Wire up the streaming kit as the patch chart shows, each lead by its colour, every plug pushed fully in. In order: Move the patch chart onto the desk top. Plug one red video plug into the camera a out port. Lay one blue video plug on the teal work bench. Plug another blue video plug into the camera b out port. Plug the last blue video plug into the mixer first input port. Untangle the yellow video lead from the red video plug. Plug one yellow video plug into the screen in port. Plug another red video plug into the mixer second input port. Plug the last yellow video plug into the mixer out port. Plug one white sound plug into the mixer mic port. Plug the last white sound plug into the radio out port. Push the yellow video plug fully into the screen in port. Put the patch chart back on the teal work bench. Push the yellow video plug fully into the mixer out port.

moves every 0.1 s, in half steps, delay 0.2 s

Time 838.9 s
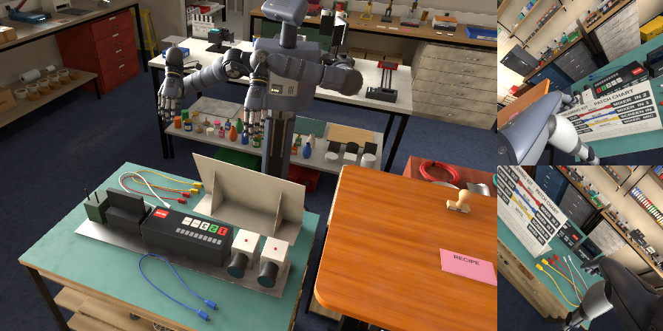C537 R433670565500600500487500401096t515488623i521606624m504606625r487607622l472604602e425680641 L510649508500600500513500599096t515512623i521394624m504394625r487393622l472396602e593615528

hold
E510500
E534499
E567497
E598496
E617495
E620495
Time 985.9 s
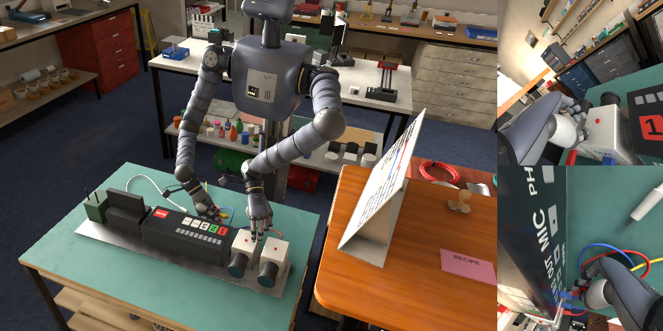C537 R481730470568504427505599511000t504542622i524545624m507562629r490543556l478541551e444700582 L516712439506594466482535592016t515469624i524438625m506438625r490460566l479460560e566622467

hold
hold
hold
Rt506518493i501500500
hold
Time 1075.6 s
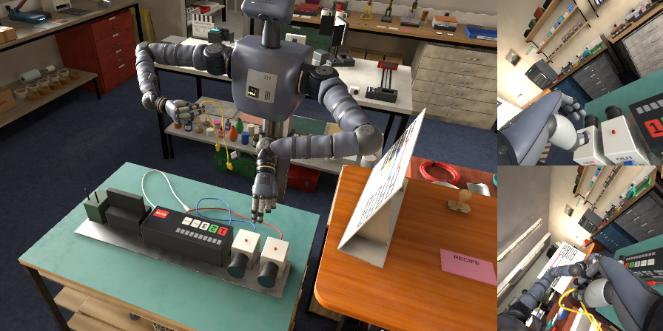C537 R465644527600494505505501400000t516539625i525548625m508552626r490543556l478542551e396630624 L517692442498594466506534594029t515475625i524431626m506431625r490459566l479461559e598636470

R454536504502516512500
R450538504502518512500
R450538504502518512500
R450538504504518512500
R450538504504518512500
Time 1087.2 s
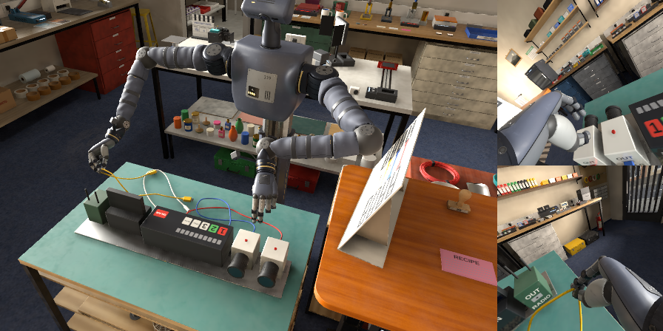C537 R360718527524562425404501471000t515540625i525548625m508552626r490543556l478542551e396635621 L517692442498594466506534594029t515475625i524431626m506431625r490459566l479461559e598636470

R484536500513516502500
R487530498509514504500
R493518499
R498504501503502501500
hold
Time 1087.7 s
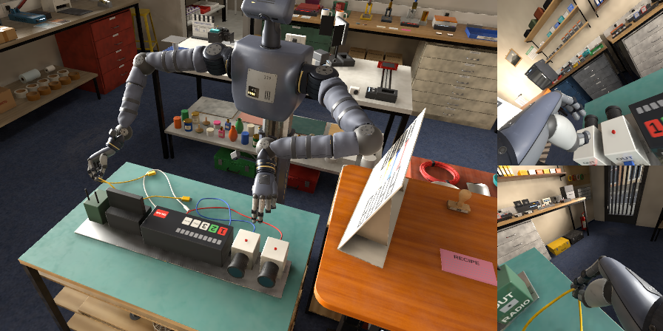C537 R354730526509570429401500488000t515540625i525548625m508552626r490543556l478542551e395639613 L517692442498594466506534594029t515475625i524431626m506431625r490459566l479461559e598636470

R500498500
hold
hold
R502506490
R503510480
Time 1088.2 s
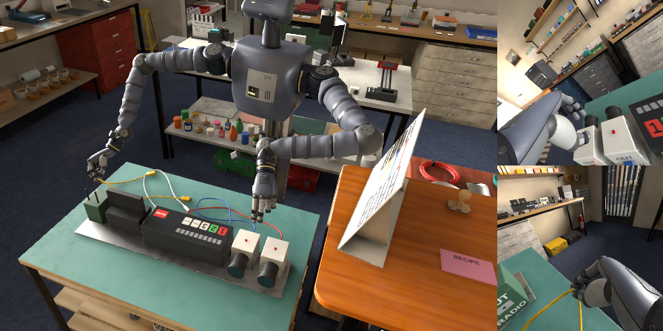C537 R354730526508571430401500489000t515540625i525548625m508552626r490543556l478542551e395639612 L517692442498594466506534594029t515475625i524431626m506431625r490459566l479461559e598636470

R501510477
R501510477
R501510477
R500508479
R501504488
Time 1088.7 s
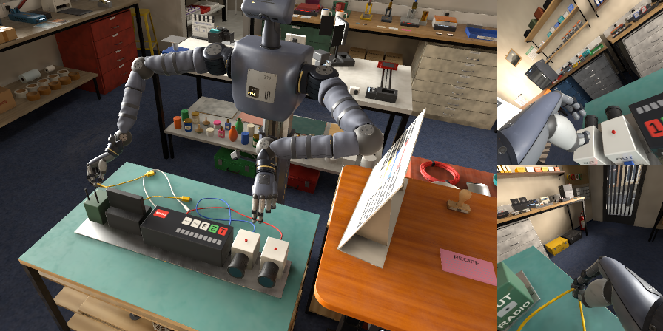C537 R354733521508571430401500488000t515540625i525548625m508552626r490543556l478542551e395641608 L517692442498594466506534594029t515475625i524431626m506431625r490459566l479461559e598636470

hold
R500500500
hold
Rm497488494
Rt501514495i498498499m498495496r500499502l500499501
Rt501496499i499511501m499509499r500499504l501499503
Rt501484499i499519500m500516499r500496507l501497506
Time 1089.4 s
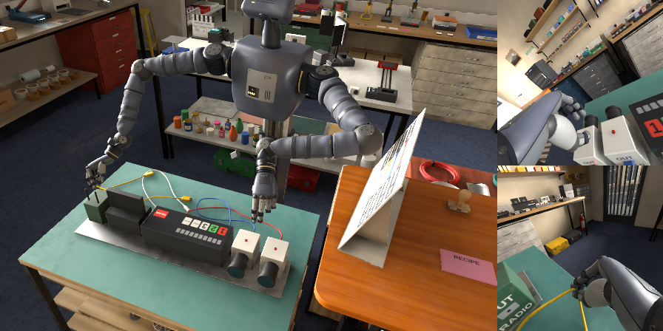C537 R354734519508571430401500489000t515540625i525548625m507552626r490543556l478542551e395642605 L517692442498594466506534594029t515475625i524431626m506431625r490459566l479461559e598636470

Rt501480500i500520501m500518500r500498508l501498507
Ri498519499m500517500
Rt500493500i499508499m500507500
Rt500499500i499502499m500501500l500500501
Rr500500501l500500501
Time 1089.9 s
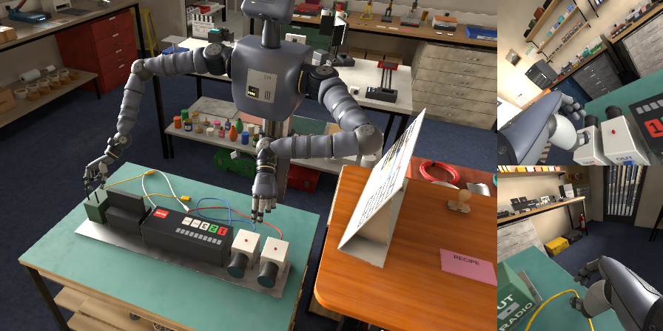C537 R354734519508571430401500489032t515523624i524570626m506571625r490540565l479539558e395642605 L517692442498594466506534594029t515475625i524431626m506431625r490459566l479461559e598636470

Rm500498500
hold
hold
R501498502
R499488507
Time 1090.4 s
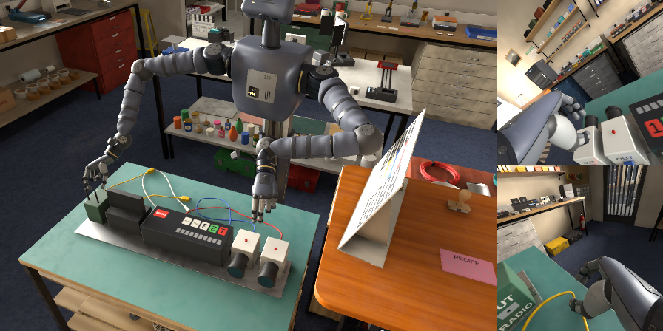C537 R354734519508571430401500489034t515522624i523572625m506572625r490540566l479539560e395642605 L517692442498594466506534594029t515475625i524431626m506431625r490459566l479461559e598636470

R497476515
R499470519
R500470521
R503470519
R509468520
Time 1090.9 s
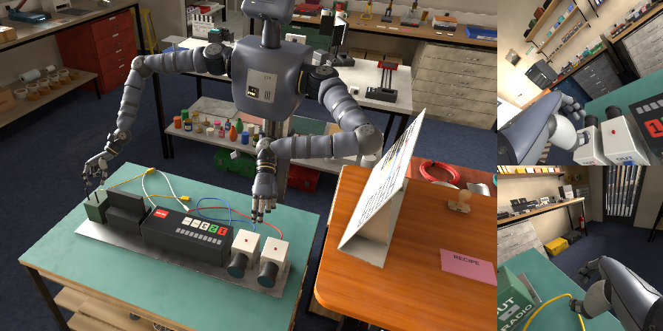C537 R354730521508571430401500489034t515522624i523572625m506571625r490540566l479539560e394639609 L517692442498594466506534594029t515475625i524431626m506431625r490459566l479461559e598636470

R519458526
R525452530
R521462523
R512478514499500498500
R507486510
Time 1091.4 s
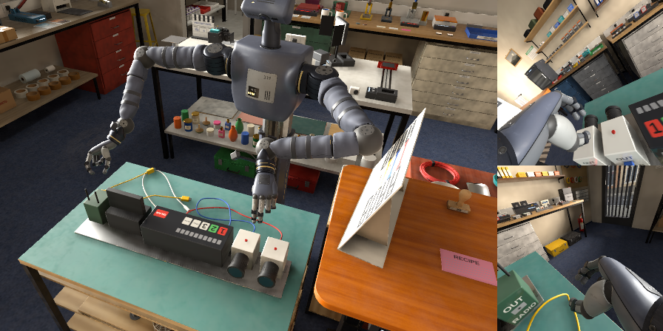C537 R357719528508571430401500489034t515522624i523572625m506571625r490540566l479539560e396632620 L517692442498594466506534594029t515475625i524431626m506431625r490459566l479461559e598636470

R508488507
R508488507
R506486508
R507484510e502484508 Le499500498
R507486510e501482506 Le499500498
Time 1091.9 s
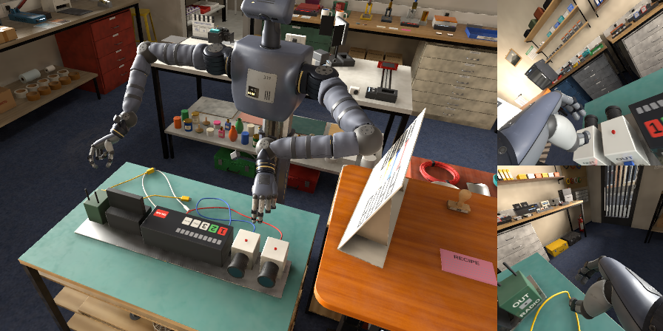C537 R360715531508571430401501489034t515522624i523572625m506571625r490540566l479539560e397630626 L517692442498594466506534594029t515475625i524431626m506431625r490459566l479461559e598636470

R508486507498500501500e506492515
R506494508e506502515
Re504500507
R500498500
hold
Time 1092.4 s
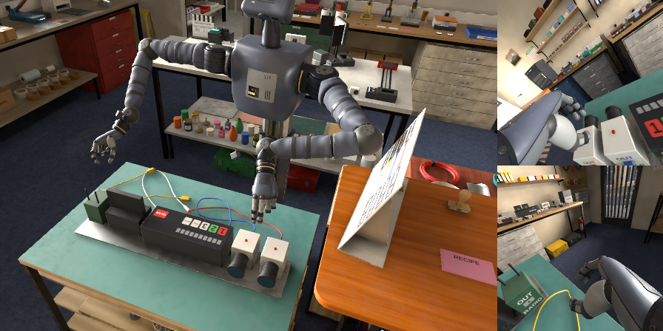C537 R362711533508570429401500489034t515522624i523572625m506571625r490540566l479539560e398628630 L517692442498594466506534594029t515475625i524431626m506431625r490459566l479461559e598636470

hold
R504498500497496511500t500502500i500499500m500498500
R508496502493492522500i500500501m500499500
R511496503491486530500t500509499i500497500m500496499r500500498l500500498
R513494502488482536500t500501500i501500500m500499500r500500499l501500500
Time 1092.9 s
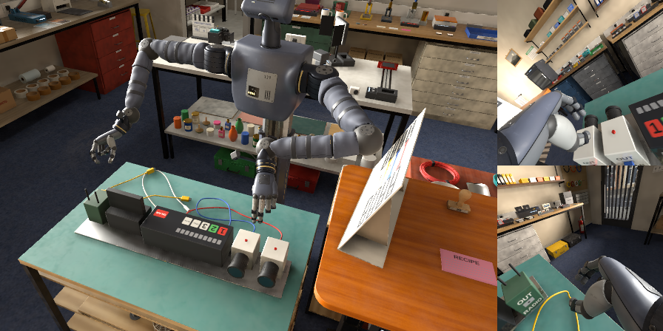C537 R362711533506570429401497488034t515523624i523572625m506571625r490540566l479539560e398628630 L517692442498594466506534594029t515475625i524431626m506431625r490459566l479461559e598636470

R517494502485480540500t500508498i500496499m500495499r500500499l500500499e501510493
R522494502485476540500t500497500i500498500m500500501r500500501l500500501e499516494 Le501502502
R524494503484470538500t500504500m500498500l500501500e500514491
R526494502482466535500t500496501m500502500l500500501e499516485
R528496501485462531500m500501500e497516486
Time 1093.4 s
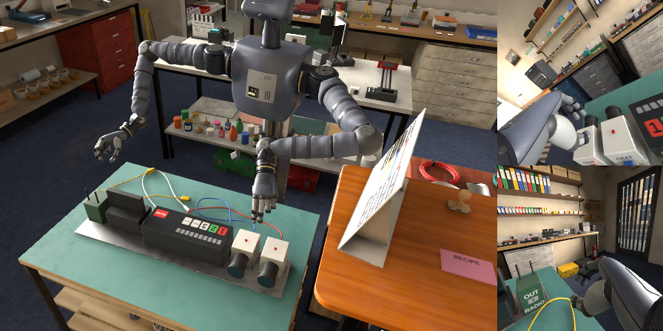C537 R366709534497562422411462474023t515529623i523568625m506567625r490540565l479539559e398630628 L517692442498594466506534594029t515475625i524431626m506431625r490459566l479461559e598636470

R529498503487460527500
R530498502488458524500
R532502505492456523500
R533504507497452520500
R532504508500452516500
